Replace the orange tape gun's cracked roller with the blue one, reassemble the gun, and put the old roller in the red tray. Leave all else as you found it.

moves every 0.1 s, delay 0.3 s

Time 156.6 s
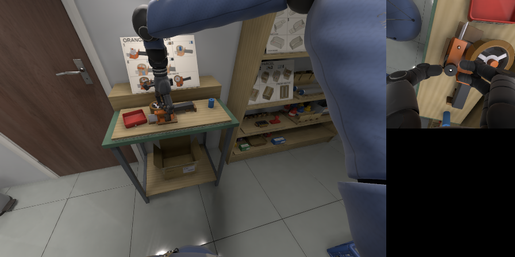C541 R466589388500600500449500586031t500472658i515526660m485526660e566482349

Rt500498500i500496500m500496500
Rt500497500i500496500m500496500
Ri500496500m500496500
Ri500496500m500496500
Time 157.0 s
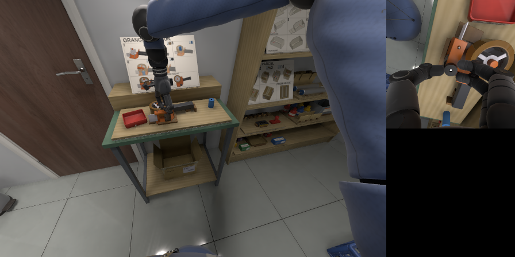C541 R466589388500600500449500586022t500476659i515521660m485521660e566479348

Ri500496500m500496500
Ri500501500m500496500
Rt500503500i500500499m500500499
Rt500506499i500498499m500499499
Rt500508497i500495498m500497498
Rm500496498
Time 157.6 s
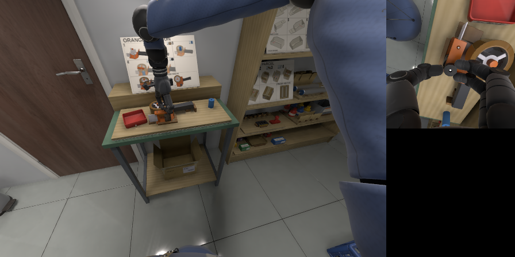C541 R466589388500600500449500586021t500473659i515518660m485516660e566479348

Rt500505498m500495498
Ri500496499
R499498499500498500500
R499498499500491500500e496491494
R499498499500481500500
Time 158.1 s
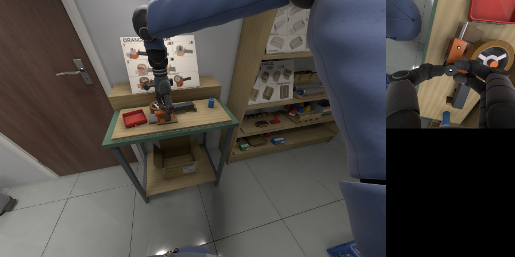C541 R466590388500600500449500586016t500477658i515516659m485516659e566479348

R499498499500467500500t500506498i500496499m500495499
R499499499500456500500t500507497i500495498m500494498e494487491
R500499499501453500500i500494498
R500498499501454500500t500508497e496493495
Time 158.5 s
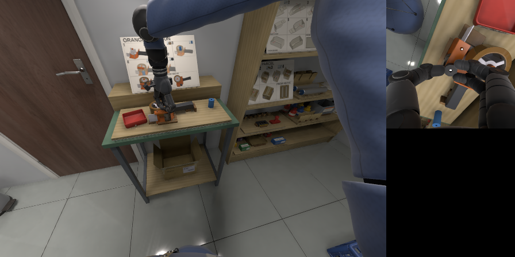C541 R466589388500600500427500568016t500477658i515516660m485515660e564475345

R499498499500455500500t500507497m500494497
R499499500500454500500
R499499499500451500500e491485490
R499498499500449500500
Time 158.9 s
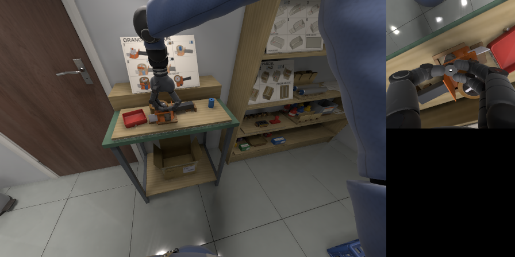C541 R466589388500600501400500506015t500478658i515515660m485515660e563470342

R499498499500448500500e489484487
R499499499501447500500
R499498499501447500500e487484486
R499498499500447500500
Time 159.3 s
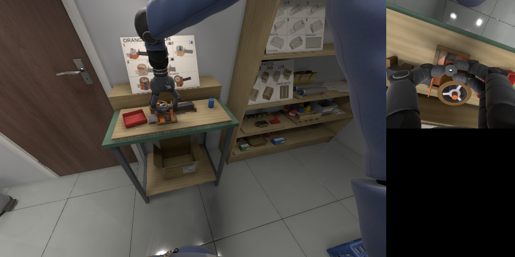C541 R466589388500600500422500437015t500478658i515515660m485515660e559463336

R499498499500447500500e486485486
R499498499500447500500
R499498500501447500500e484486485
R499499499500447501500
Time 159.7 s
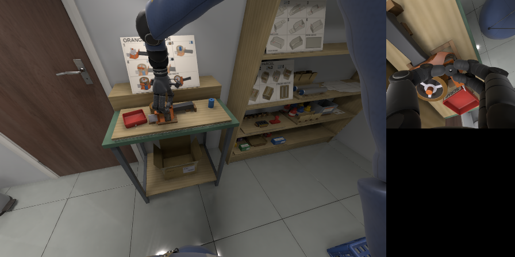C541 R466589388500600500490500400015t500478658i515515660m485515660e553456330

R500498499500446501500e482487483
R500498499500445500500
R499498499501445500500
R499498499501445500500
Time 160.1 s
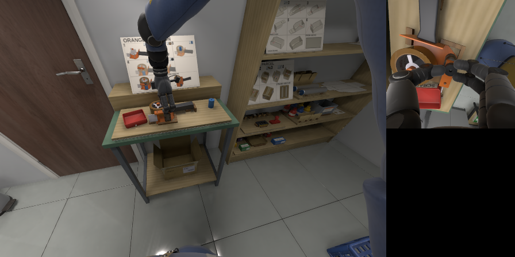C541 R466589388499600499564500423015t500478658i515515660m485515660e546450322

R500498499500445500500e477491484
R499498500500445500500
R499498500500444501500e475493484
R499498499500444501500
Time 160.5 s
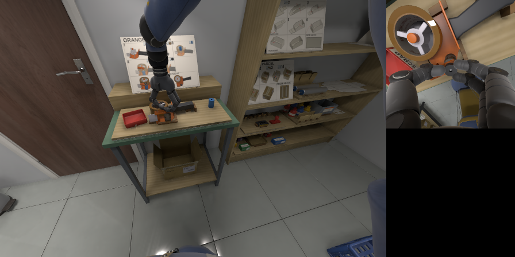C541 R466589388500600499600499495015t500478659i515515660m485515660e536444314

R500498499500447500500e479497488
R499499499500450500500e489500495
R499498500500453500500e499502502
R500498500500458500500e509504509
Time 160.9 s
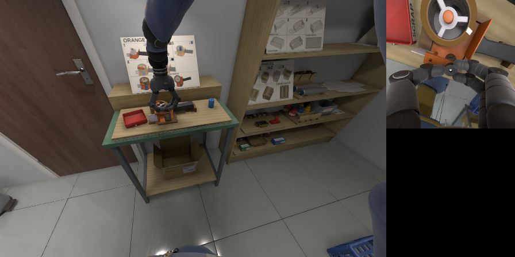C541 R466589388501600499572500569015t500478659i515515660m485515660e526441307

R500499499500468500500e513504511
R500499499500483500500
Ri500494496
hold
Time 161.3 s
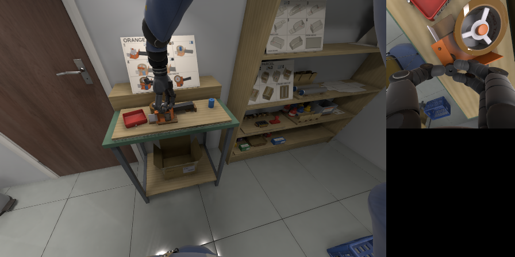C541 R466589388501600500520500598015t500478659i515515660m485515660e529442308

hold
Rt500504498i500496498m500496498e505504507
R499498499500501500500t500501500i500499500m500499500e510505510
R499499499500508500500t500499500i500501500m500501500e519508517
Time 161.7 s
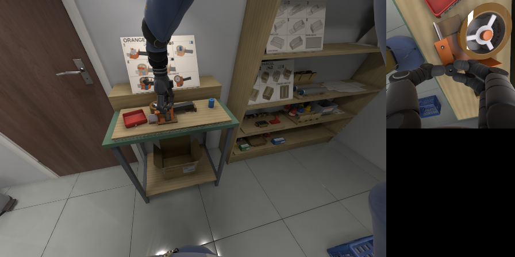C541 R466589388501600500515500599015t500478659i515515660m485515660e529442308

R499499499500518500500t500498500i500503500m500503500e525512523
R500499500500534500500t500497499i500504499m500503499
R500499499500548500500t500495500i500507500m500507500
R499499498500554499500t500493501i500510500m500509500
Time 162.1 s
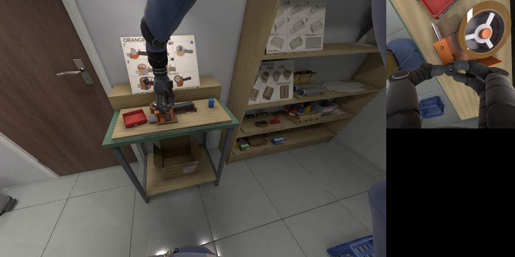C541 R466589388500600499528500596018t500476659i515517660m485517660e537444315

R499499499500555499500i500507500
R498499499500555499500t500499499i500504500
R499499499500554500500t500503499
R499499499500553500500
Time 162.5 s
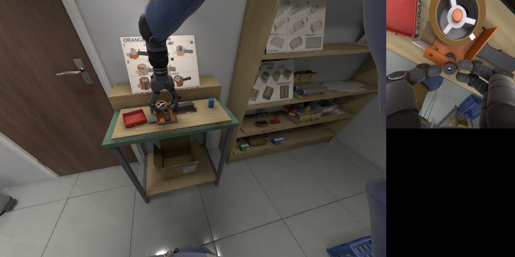C541 R466589388500600499586500551034t500469660i515526660m485525660e546450323

R499499499500552499500
R498500499500552499500e511517517
R498500499500553500500
R499499498500553500500
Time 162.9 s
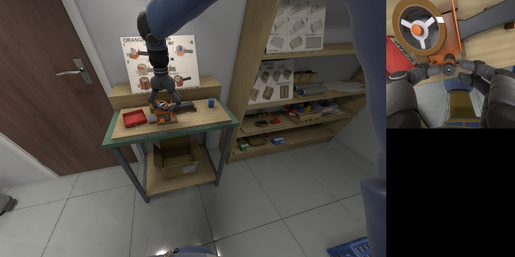C541 R466589388500600499597500474032t500472659i515526660m485526660e554457331

R500499499500553499500e510519515
R499499499500552499500
R498500499500551500500e507518514
R499500499500551500500
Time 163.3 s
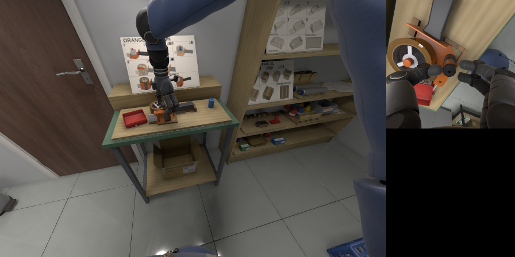C541 R466589388499600500549500413032t500472659i515526660m485526660e560465338

R499499499499548500500e504515511
R499499499499545500500e501509506
R499499499500544499500
R498499498500546499500
